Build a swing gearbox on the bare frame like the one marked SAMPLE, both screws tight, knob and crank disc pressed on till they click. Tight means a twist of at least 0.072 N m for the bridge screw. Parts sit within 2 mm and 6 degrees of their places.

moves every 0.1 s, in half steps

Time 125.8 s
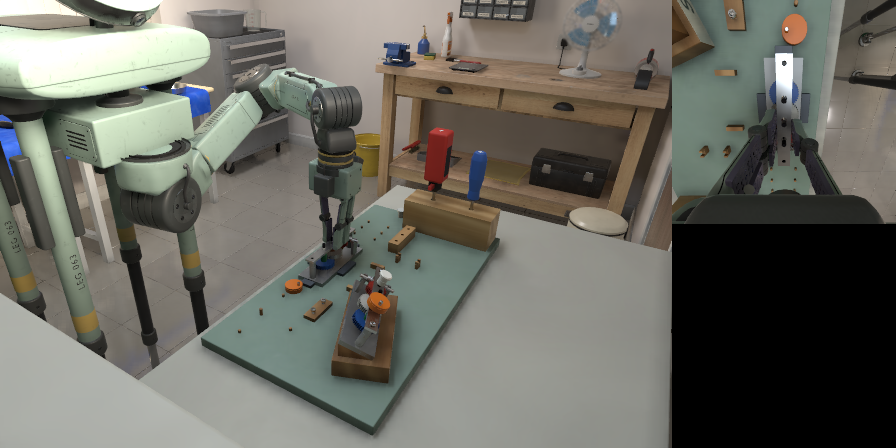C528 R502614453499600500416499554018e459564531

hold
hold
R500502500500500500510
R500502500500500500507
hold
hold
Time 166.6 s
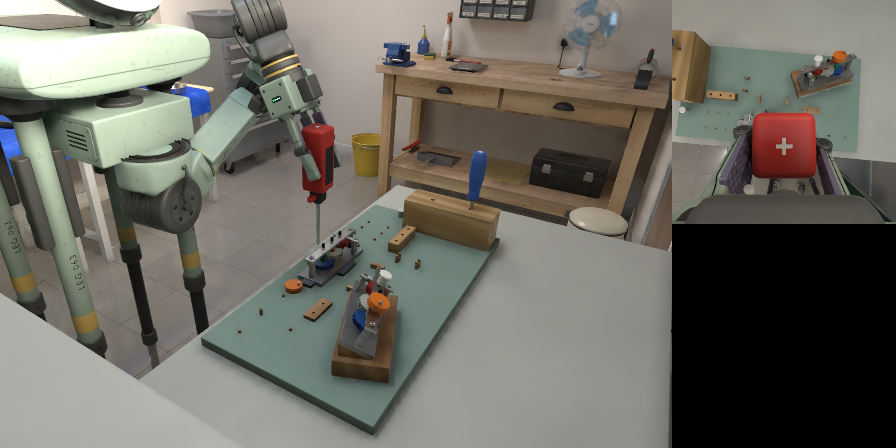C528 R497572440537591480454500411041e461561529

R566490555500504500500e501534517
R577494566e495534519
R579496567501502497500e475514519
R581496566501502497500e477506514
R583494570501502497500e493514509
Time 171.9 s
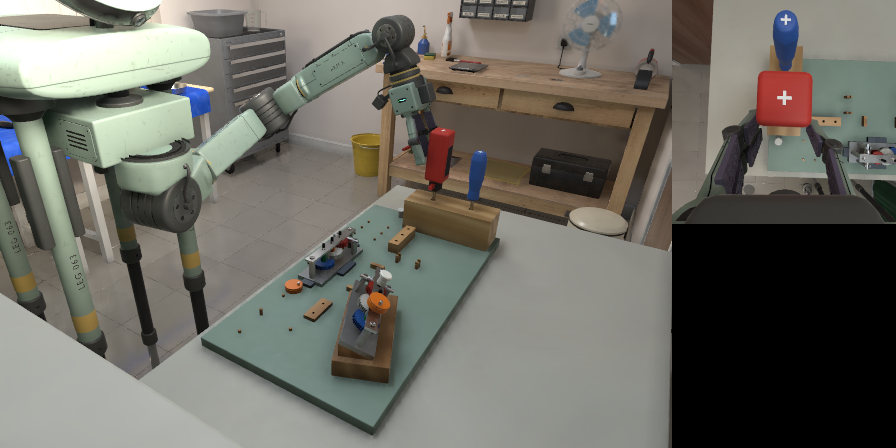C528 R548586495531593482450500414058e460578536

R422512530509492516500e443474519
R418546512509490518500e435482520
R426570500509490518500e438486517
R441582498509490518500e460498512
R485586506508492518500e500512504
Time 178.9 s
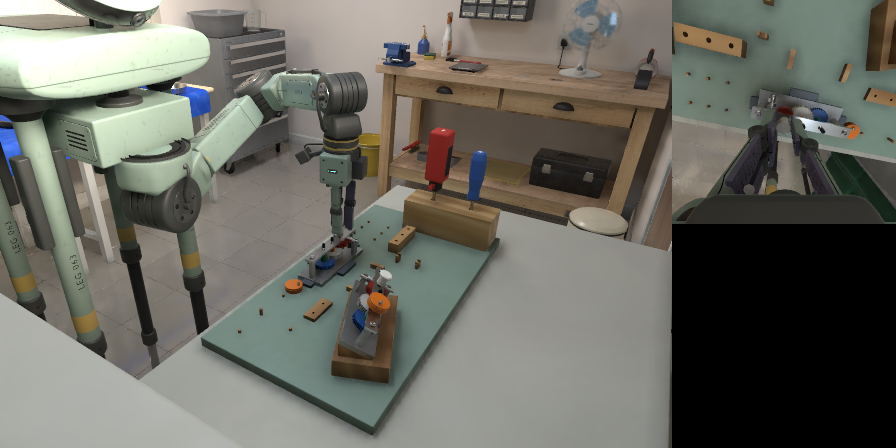C528 R505609457500600500466500406017e460567533

R500516500
hold
R500506500
R500500500
R499498498
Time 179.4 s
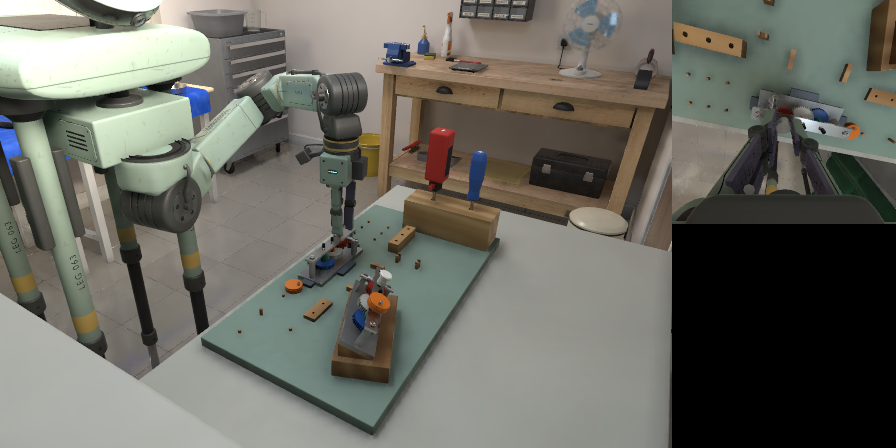C528 R505609457500600500466500406017e460568533

hold
R500498500
hold
R500500500500500500510
R500500500500500500508
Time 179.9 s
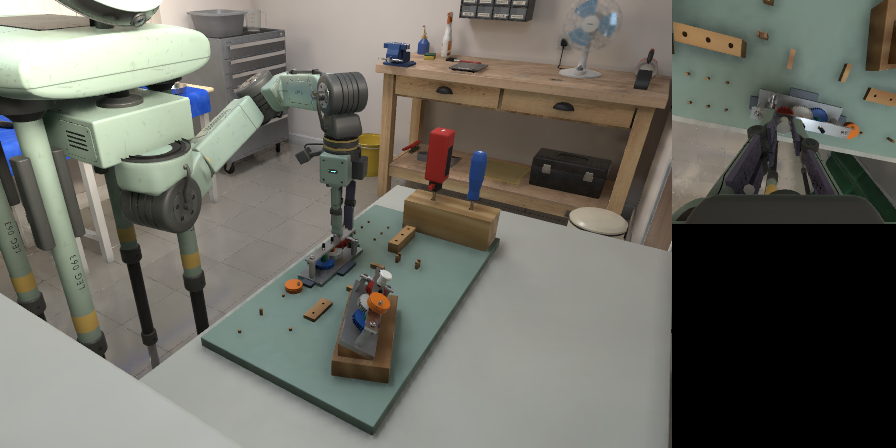C528 R505609457500600500466500406021e460567532

hold
hold
hold
hold
R500480500500482500500
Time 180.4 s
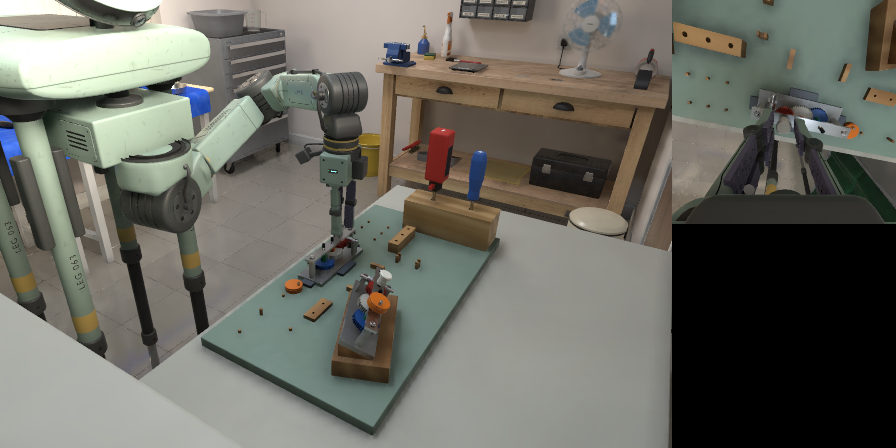C528 R505609457500600500468500405026e460567532

R496464495500462500517
R479468474500444500500e503474486
R461484451500430500500e524492484
R448506431500422500500e531488476
R440522423500422500500e545498473
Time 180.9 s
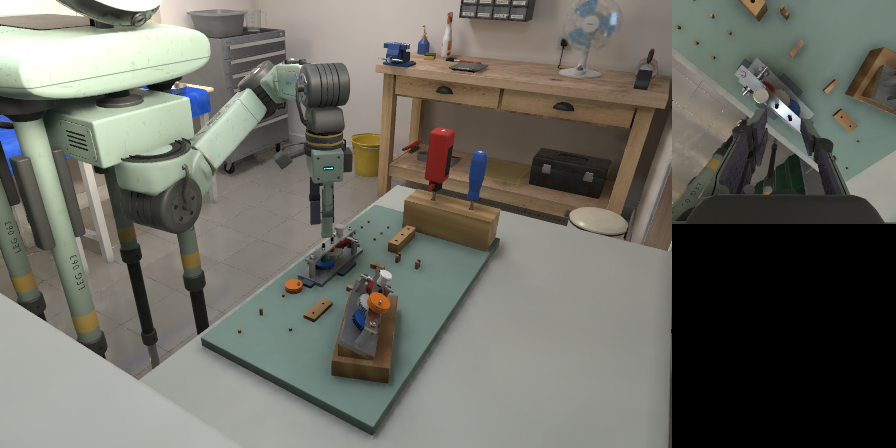C528 R496604445500600500525500403043e462562528

R439528421500422500500e555502466
R442532422498420501500e555500460
R454544441498422501500e545506468
R470552463498424501500e525500481
R486546482498434501500e517510493
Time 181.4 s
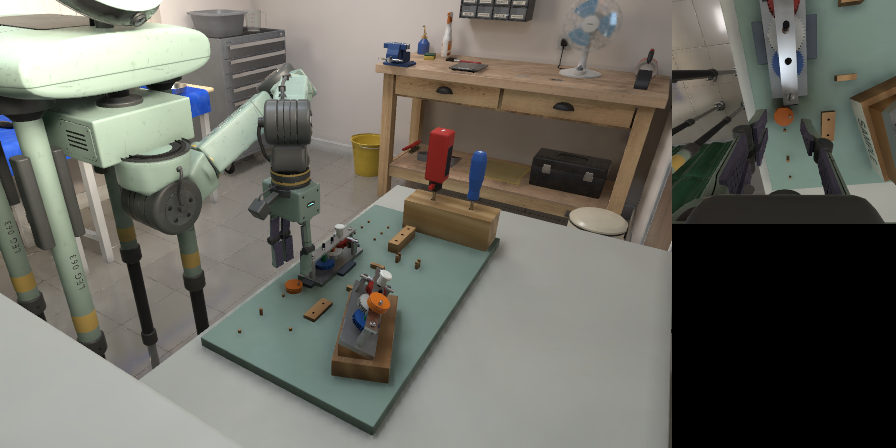C528 R484615430501600501582500443043e474561520

R496534495498448501500e509514501
R500518500498470501500
R500508500498484501500
hold
hold
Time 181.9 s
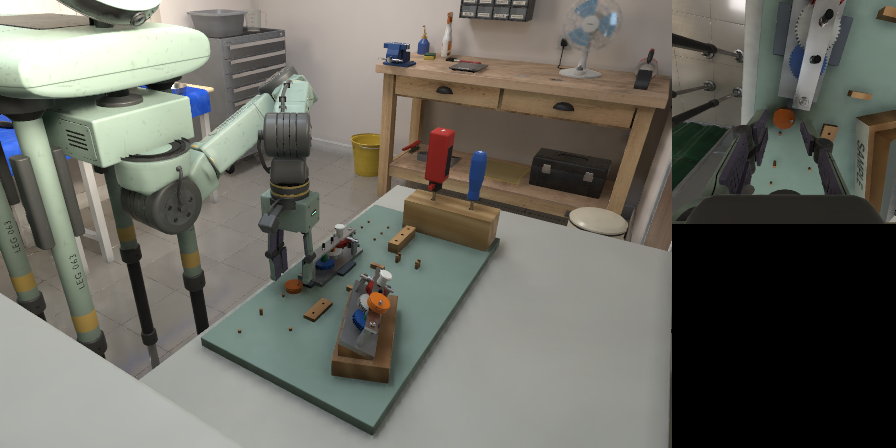C528 R484619430500600500592500461043e475563520

hold
R501504502
R501512502
R500520500
R500524500500498500500
R500520500
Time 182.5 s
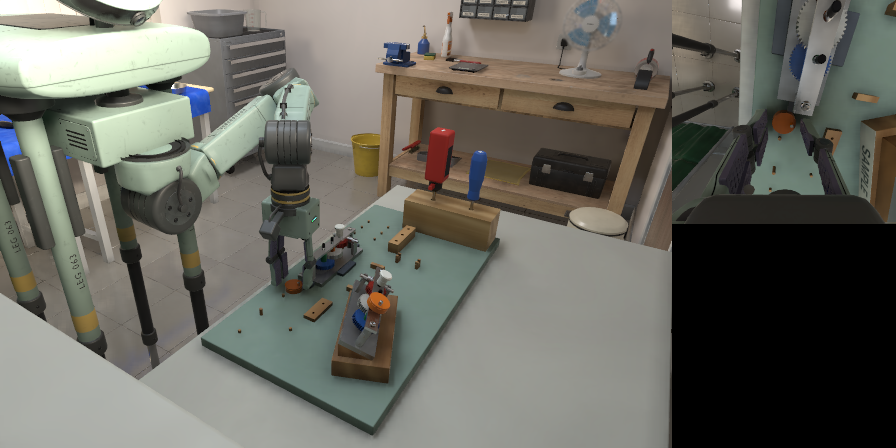C528 R484623430500600500592500461043e475564520

R500512500
R500508500
hold
R500502500
R500500500502500499476
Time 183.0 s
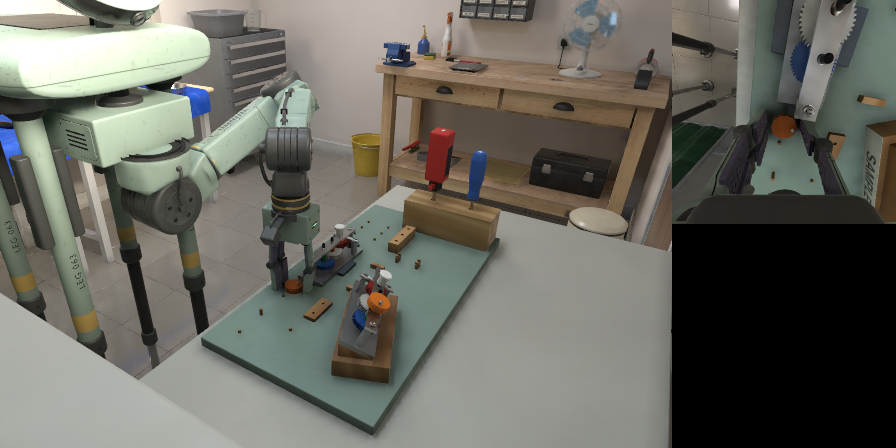C528 R484625430500600499592500462043e476565521

hold
R500500500500500500500
hold
hold
hold
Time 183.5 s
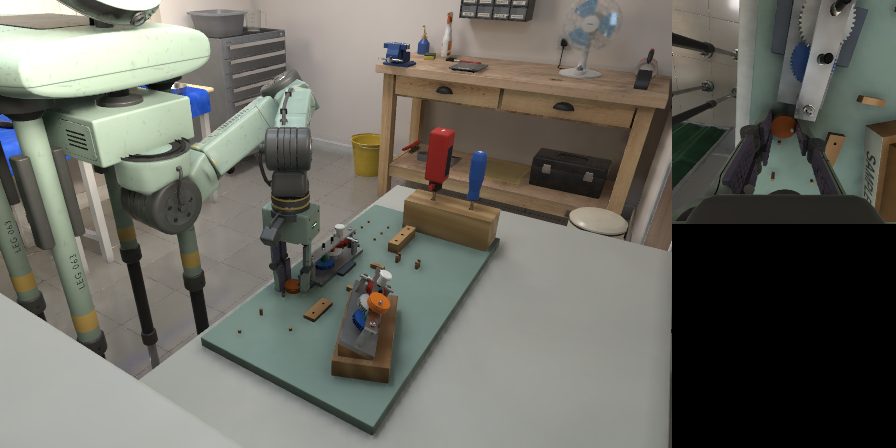C528 R484625430500600500592500462030e476564520

hold
hold
R500488500500518500500
R500476500500536500500
R503462501500554500500
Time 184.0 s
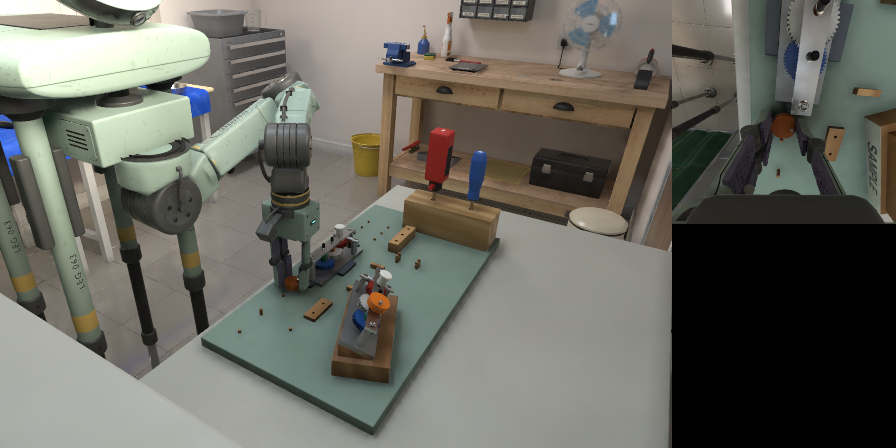C528 R484622430500600500587500450030e477566520

R503450503500568500500
R508444510500576500500
R515444515502576499500e504508500
R523452525503576501500e492496506
R531462533503576501500e478490515
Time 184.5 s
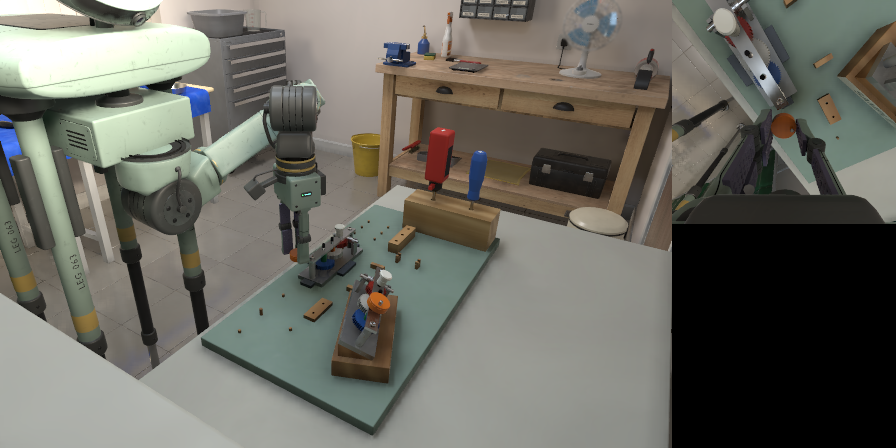C528 R487608434500600500537500407030e478570521

R538476540500576500500e467492524
R540488544500576500500e464494528
R536500539500576500500e462488524
R528510532499574498500e475500517
R517514519499562498500e489510511
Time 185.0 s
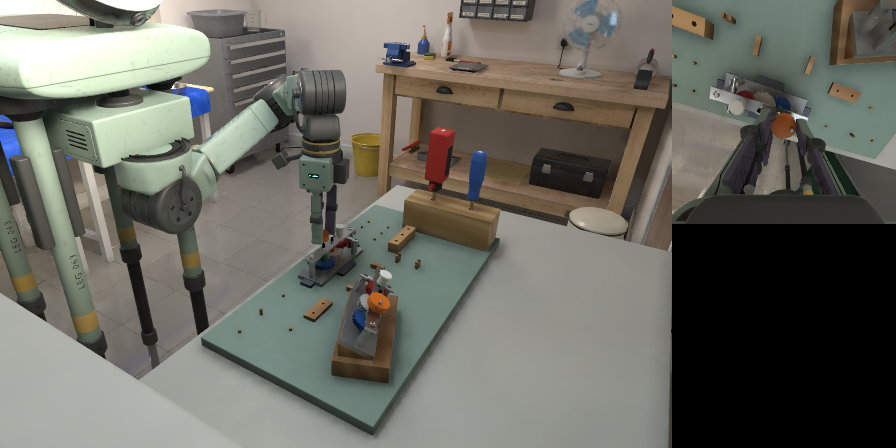C528 R497606444499600500469499405030e470569527

R508514508502548499500e492498506
R503510501502530499500e492490501
R500504500500516500500
hold
hold
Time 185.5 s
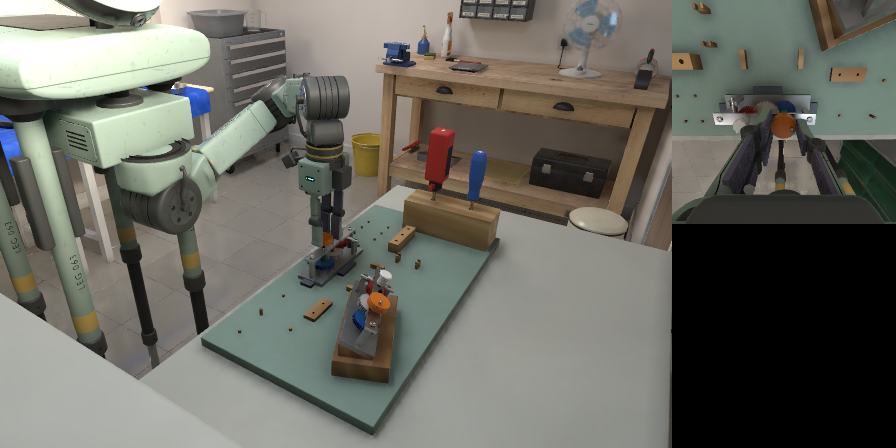C528 R498608445500600500446500416030e469569528

hold
R498502501
R498504501
R500506500
R500508500
R500510500
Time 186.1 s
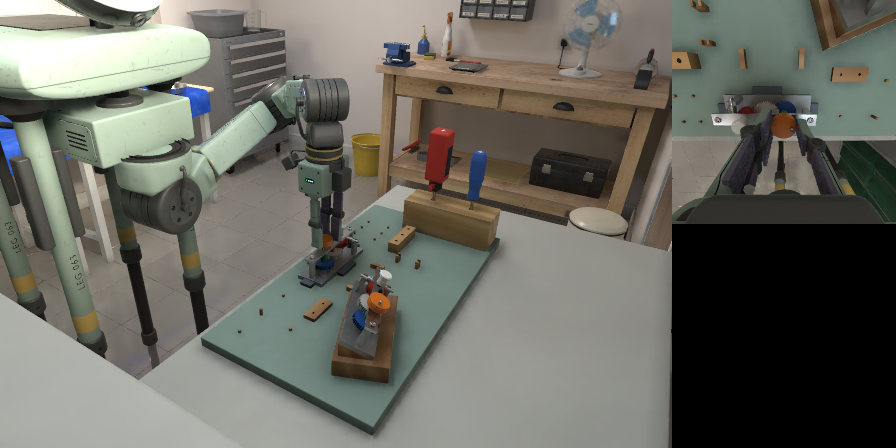C528 R497609445499600500446500416030e469570528

R500510500
hold
hold
hold
R500504500
R500510500
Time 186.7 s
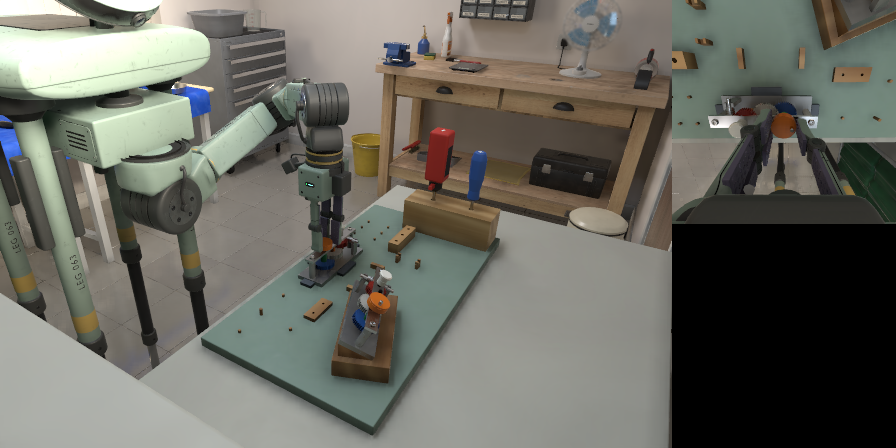C528 R497611445500600500446499416030e469571528

R500514500
R500518500
hold
hold
R500508500
R500500500
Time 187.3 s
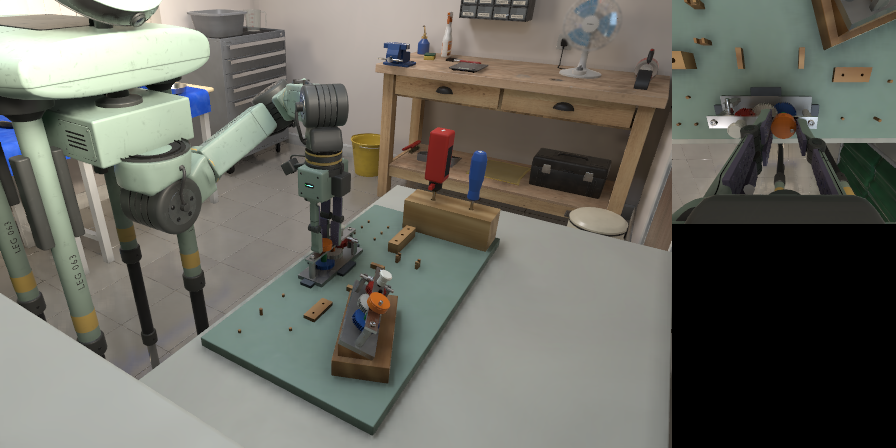C528 R497611445500600500446499416030e469571528

hold
hold
R500498500
R500498500500500500510
R500500500500500500509
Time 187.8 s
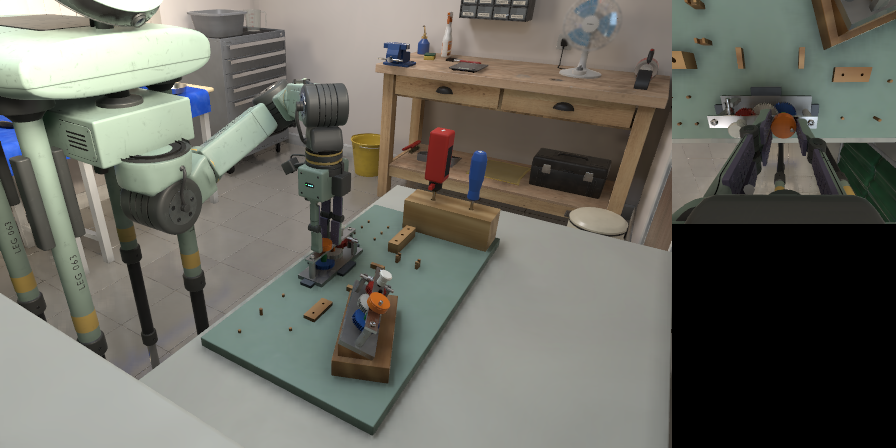C528 R497611445499600500446500416034e470571528

hold
hold
hold
hold
hold
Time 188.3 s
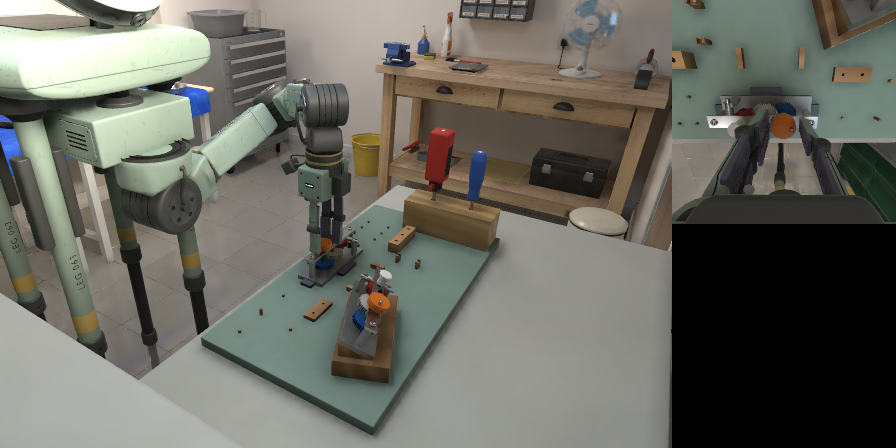C528 R497611445499600500446500416039e470571528

R500482500
R498462501500500500531e494478496
R494440502e491466493
R489426505e488464492
R476418505e484464493
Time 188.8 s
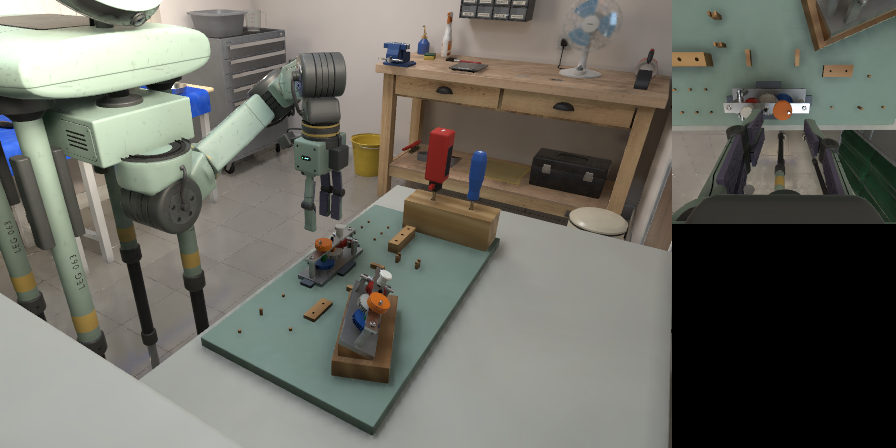C528 R496597445500600500446500416056e468565527

R467420509e479466496
R461428510e484476498
R459444510e493488499
R469464508
R479478507
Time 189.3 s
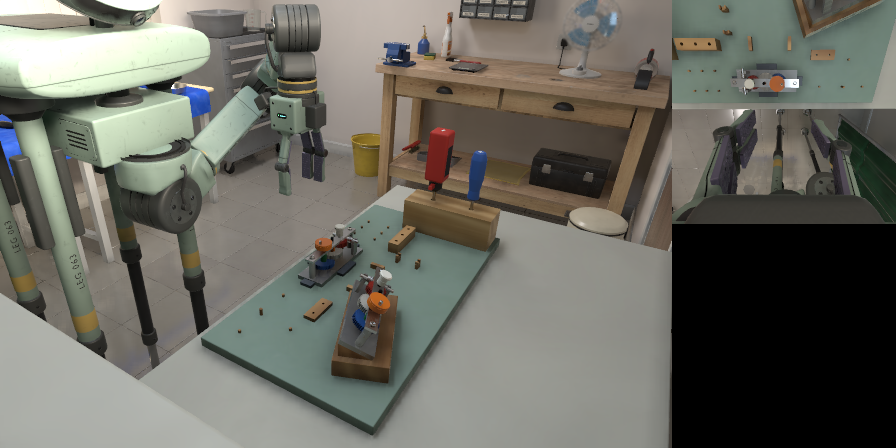C528 R486582448500600500446500416070e464560527

R488488503
hold
R500500500500500500500
hold
hold
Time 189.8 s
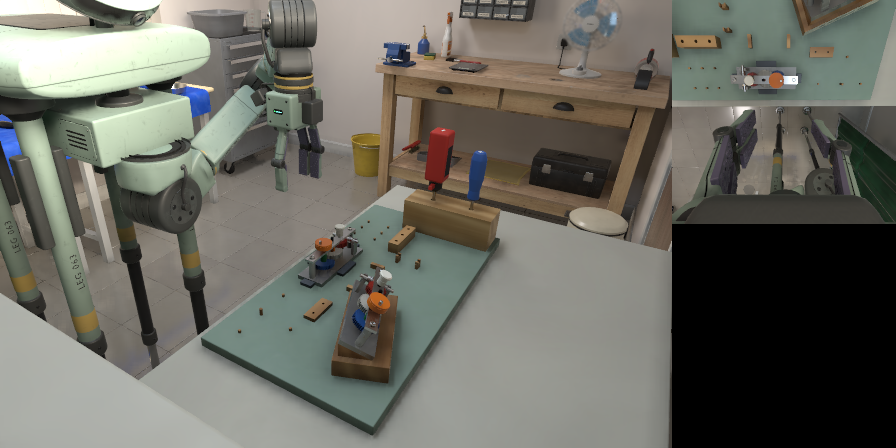C528 R485581448500600500446500416070e463559527

hold
hold
hold
hold
hold
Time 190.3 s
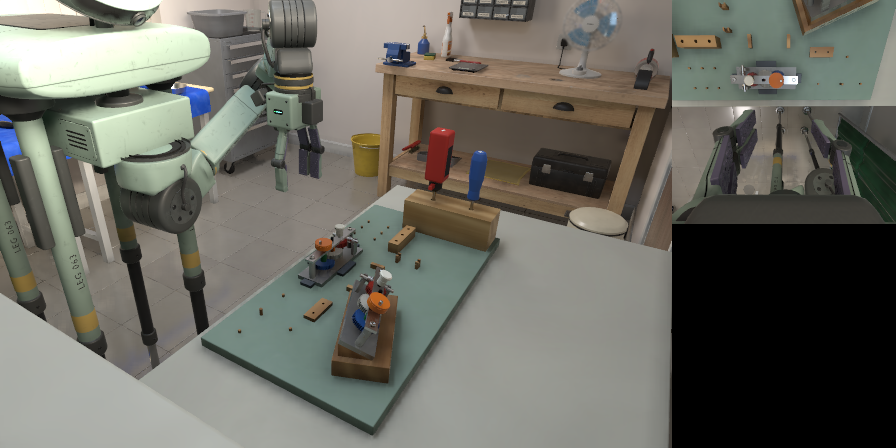C528 R485581448500600500446500416070e463559527

done
